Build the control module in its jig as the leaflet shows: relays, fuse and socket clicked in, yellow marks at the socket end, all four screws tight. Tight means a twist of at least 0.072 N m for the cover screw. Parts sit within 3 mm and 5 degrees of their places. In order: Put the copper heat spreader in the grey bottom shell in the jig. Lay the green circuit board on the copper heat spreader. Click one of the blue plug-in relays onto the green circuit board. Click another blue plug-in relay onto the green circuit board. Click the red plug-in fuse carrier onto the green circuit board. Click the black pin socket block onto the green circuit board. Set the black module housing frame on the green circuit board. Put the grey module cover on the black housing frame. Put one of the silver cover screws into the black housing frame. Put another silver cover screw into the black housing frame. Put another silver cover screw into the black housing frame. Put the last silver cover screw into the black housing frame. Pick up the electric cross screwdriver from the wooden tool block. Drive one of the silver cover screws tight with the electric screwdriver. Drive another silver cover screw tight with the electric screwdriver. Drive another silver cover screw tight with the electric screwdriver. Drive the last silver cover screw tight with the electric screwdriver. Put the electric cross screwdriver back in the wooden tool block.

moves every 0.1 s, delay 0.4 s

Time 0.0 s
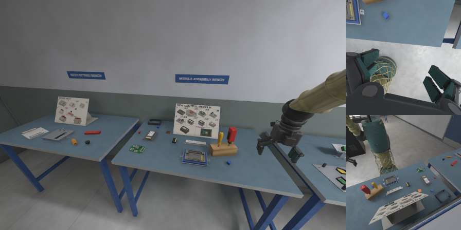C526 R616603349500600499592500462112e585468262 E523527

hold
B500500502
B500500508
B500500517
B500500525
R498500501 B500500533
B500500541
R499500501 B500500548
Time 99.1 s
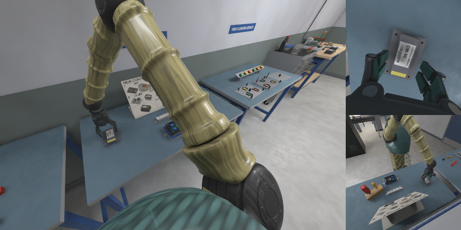C542 R393649374500600500587500550078e466499348 E457542

R499517501
R499519502500500499500
R499515501
R500511500
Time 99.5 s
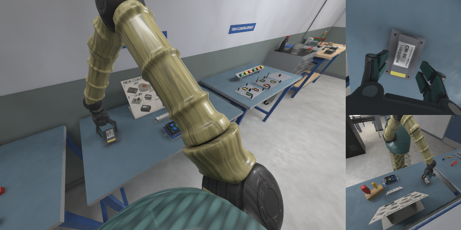C542 R393649374499600500587500549078e466500348 E457542

R500507500
R499503500
hold
R500500499
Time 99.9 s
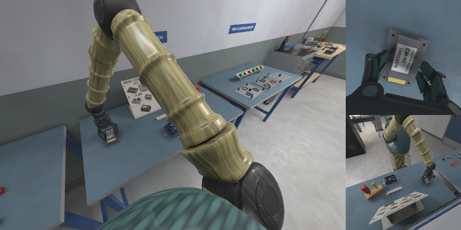C542 R393656375501600500587500549078e463504349 E457542

R500500499500500500467
R500500500
hold
hold
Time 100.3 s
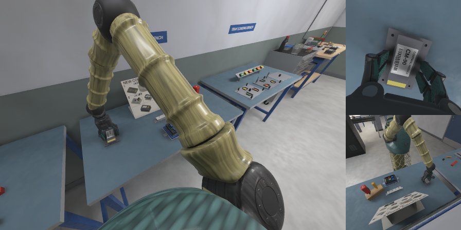C542 R393658375500600500587500549078e462505349 E457542

hold
R500500500
hold
hold
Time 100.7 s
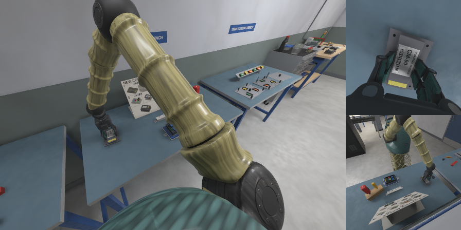C542 R393658375500600500587500549054e462505349 E457542

hold
hold
hold
R499500500
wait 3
R502488500
R506478500500498500500
R519479501500491500500
R534488504500485500500e533486513
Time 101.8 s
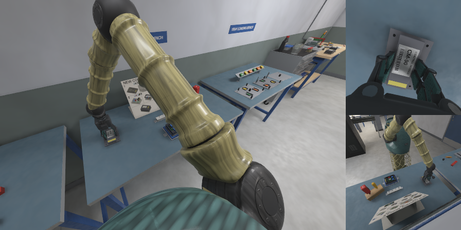C542 R392658375500600500587500549053e461505349 E457542

R542492507500483500500e539487517
R546493507500482500500
R546492506500481499500
R546492506500481499500
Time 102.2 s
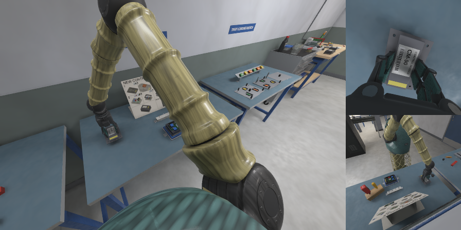C542 R399651376500600501582500557053e467500350 E457542

R546493507500481499500
R546493507500481499500
R547493507500481499500
R546492506500482500500e549495512
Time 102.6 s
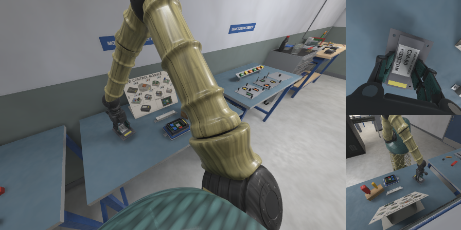C542 R419648378500600500563500578053e485494356 E457542

R546492506500482499500e551496510
R546493507500481499500e550498507
R545493507500481499500e551499505
R545492506500481499500e553500504
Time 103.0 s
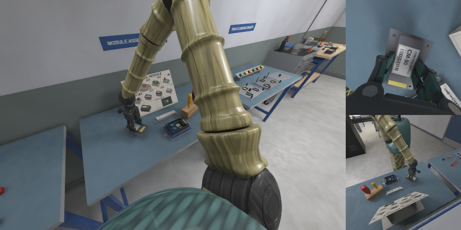C542 R442644382499600500534500594053e510489363 E457542

R546492506501481499500e554501502
R547493507501482499500e555503499
R546493507500482499500e556505497
R546492506500481499500
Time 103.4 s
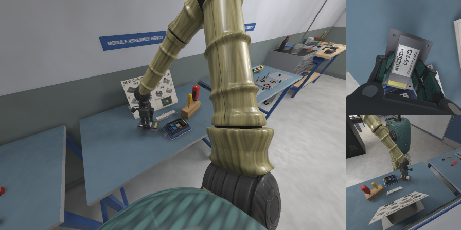C542 R462641385500600500505500600053e534488365 E457542

R545492506500481499500
R545493507500482499500
R543495506500483499500e551510488
R538497506501484499500e544511489
